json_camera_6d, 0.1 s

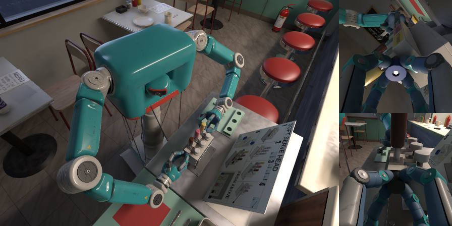R 63 185 788, 61 -61 51, 56 78 27, 15, tips 0 -13 121, 15 0 121, 0 15 122, -13 0 121. L 171 77 876, -61 60 -52, -9 60 80, 20, tips 0 17 121, 16 0 121, 0 -17 122, -17 0 122. Base. Camera 1699, 4 -62 -79
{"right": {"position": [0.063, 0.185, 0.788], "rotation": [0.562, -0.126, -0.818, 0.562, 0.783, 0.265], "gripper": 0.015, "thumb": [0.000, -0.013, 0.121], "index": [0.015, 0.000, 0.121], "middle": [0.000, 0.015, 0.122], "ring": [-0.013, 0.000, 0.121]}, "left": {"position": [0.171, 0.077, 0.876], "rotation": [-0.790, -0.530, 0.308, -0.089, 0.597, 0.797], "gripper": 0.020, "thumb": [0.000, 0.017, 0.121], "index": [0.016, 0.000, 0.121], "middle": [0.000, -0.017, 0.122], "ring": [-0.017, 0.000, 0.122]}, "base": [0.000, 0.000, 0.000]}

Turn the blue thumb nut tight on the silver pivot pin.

{"right": {"position": [0.063, 0.189, 0.787], "rotation": [0.406, -0.315, -0.858, 0.680, 0.732, 0.053], "gripper": 0.000, "thumb": [0.000, 0.010, 0.104], "index": [-0.019, 0.000, 0.094], "middle": [0.000, -0.020, 0.093], "ring": [0.020, 0.000, 0.093]}, "left": {"position": [0.174, 0.078, 0.875], "rotation": [-0.741, -0.667, 0.085, -0.294, 0.435, 0.851], "gripper": 0.023, "thumb": [0.000, 0.019, 0.121], "index": [0.018, 0.000, 0.121], "middle": [0.000, -0.019, 0.121], "ring": [-0.020, 0.000, 0.121]}, "base": [0.000, 0.000, 0.000]}
